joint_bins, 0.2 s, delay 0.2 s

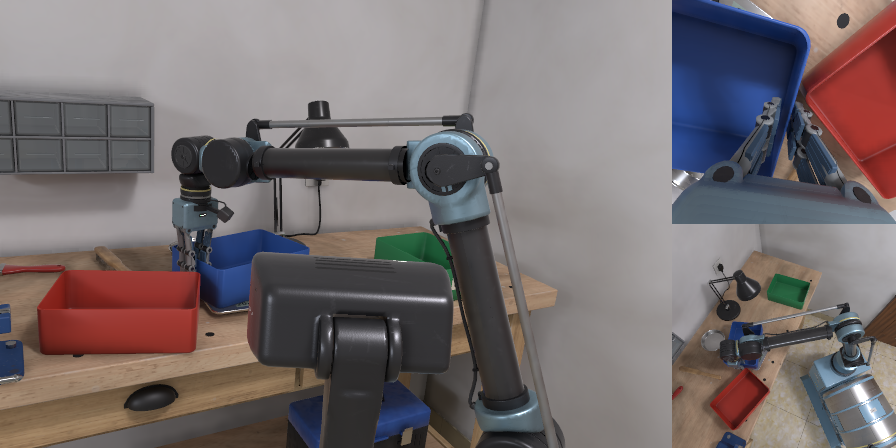R joints -77 22 98 -1 90 14, 423 707 82, 1 0 -100, -89 45 0, 17. Camera -620 128 540, 93 24 -27, 27 -96 9

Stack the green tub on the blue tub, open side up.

130 124 112 128 128 127 121
